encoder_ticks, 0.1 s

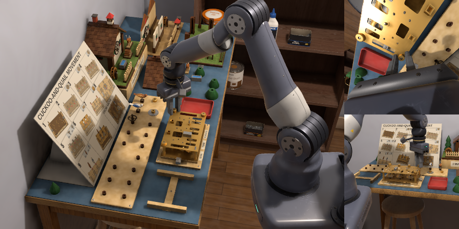R joints 42 42 86 -1 52 -164, 406 -315 83, -1 0 -100, 84 54 -1, 21. Torso joints 532. Camera 461 956 1160, -3 -76 -65, -100 3 0
2527,2529,3024,2040,2642,179,21,532

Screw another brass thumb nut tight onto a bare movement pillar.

2526,2528,3024,2040,2643,151,21,532
